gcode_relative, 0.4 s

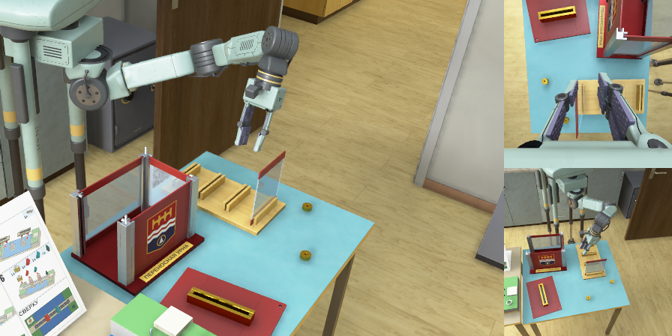R 753 -223 1032, -11 -33 -94, -94 33 0, 34. Base. Camera 962 -1507 1795, -13 83 -54, 97 22 11

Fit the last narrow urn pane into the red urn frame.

G91 G1 X41.6 Y54.2 Z0.1 A0.2 B0.1 C0.7 S34.0
